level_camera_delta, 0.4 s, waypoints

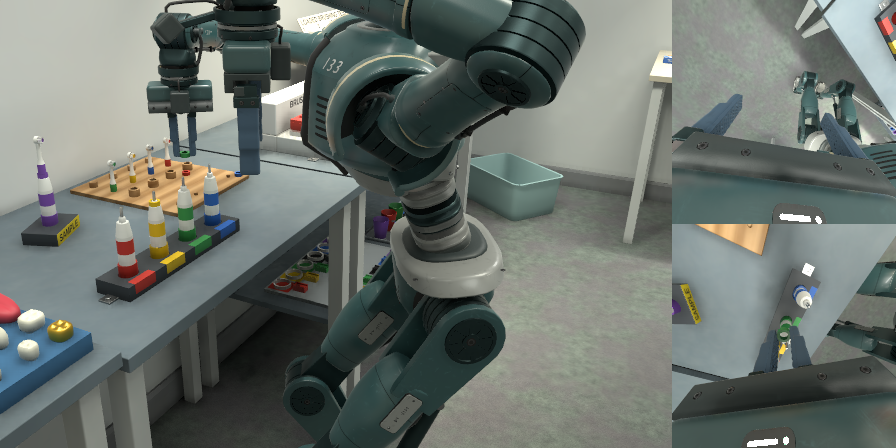R -270 397 1234, 0 100 0, 99 0 17, 17. L -92 242 767, 0 100 0, -8 0 100, 110. Base. Camera 1381, 1 40 92, 100 -1 0

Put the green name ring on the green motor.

R502517456499492500496 L500500500 B501500500
